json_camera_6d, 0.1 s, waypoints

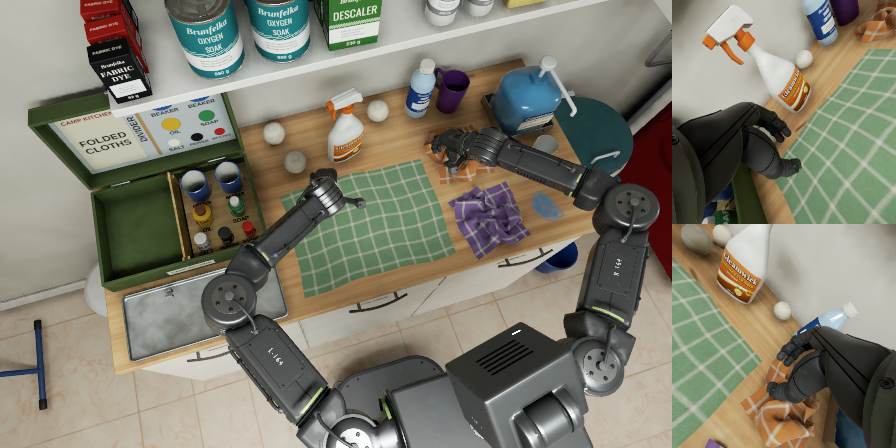R 278 -176 1202, 0 37 93, -47 -82 33, 32, tips 13 18 104, 20 62 105, 6 62 105, -8 34 55, -17 33 50. L -15 -79 1154, -1 37 93, 3 93 -37, 32, tips 13 -17 104, 20 -62 105, 6 -62 105, -8 -34 56, -17 -33 50. Base. Camera 2077, 1 -37 -93
{"right": {"position": [0.278, -0.176, 1.202], "rotation": [-0.882, 0.437, -0.178, -0.472, -0.819, 0.326], "gripper": 0.032, "thumb": [0.013, 0.018, 0.104], "index": [0.020, 0.062, 0.105], "middle": [0.006, 0.062, 0.105], "ring": [-0.008, 0.034, 0.055], "little": [-0.017, 0.033, 0.050]}, "left": {"position": [-0.015, -0.079, 1.154], "rotation": [0.999, -0.025, 0.020, 0.031, 0.929, -0.370], "gripper": 0.032, "thumb": [0.013, -0.017, 0.104], "index": [0.020, -0.062, 0.105], "middle": [0.006, -0.062, 0.105], "ring": [-0.008, -0.034, 0.056], "little": [-0.017, -0.033, 0.050]}, "base": [0.000, 0.000, 0.000]}

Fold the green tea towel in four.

{"right": {"position": [0.258, -0.182, 1.228], "rotation": [-0.889, 0.424, -0.172, -0.458, -0.828, 0.325], "gripper": 0.032, "thumb": [0.013, 0.016, 0.105], "index": [0.020, 0.062, 0.106], "middle": [0.006, 0.061, 0.105], "ring": [-0.009, 0.034, 0.056], "little": [-0.018, 0.033, 0.049]}, "left": {"position": [-0.061, -0.082, 1.164], "rotation": [0.997, -0.066, 0.033, 0.074, 0.928, -0.366], "gripper": 0.033, "thumb": [0.013, -0.017, 0.104], "index": [0.020, -0.062, 0.105], "middle": [0.006, -0.062, 0.105], "ring": [-0.009, -0.034, 0.056], "little": [-0.017, -0.032, 0.049]}, "base": [0.000, -0.001, 0.000]}
